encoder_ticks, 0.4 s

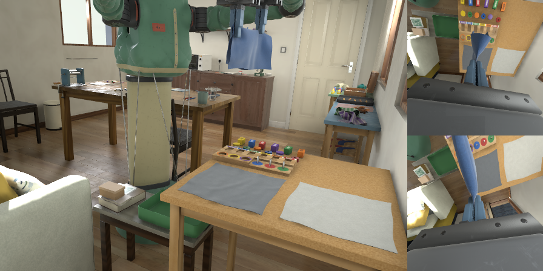R joints 103 24 -101 70 -77 88 -72, 961 -98 1198, 0 0 -100, 89 46 0, 3. L joints 97 25 -87 81 95 -97 -5, 890 41 1218, 0 0 -100, 88 47 0, 2. Torso joints 758. Base. Camera 1707 -587 1151, -84 46 -28, 46 89 5
3225,2318,897,2849,1171,3053,1226,3,3153,2332,1060,2974,3128,948,1989,2,758,0,0,2048

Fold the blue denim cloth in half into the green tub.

3225,2318,897,2849,1171,3054,1227,0,3153,2331,1060,2974,3128,948,1989,0,758,0,0,2048
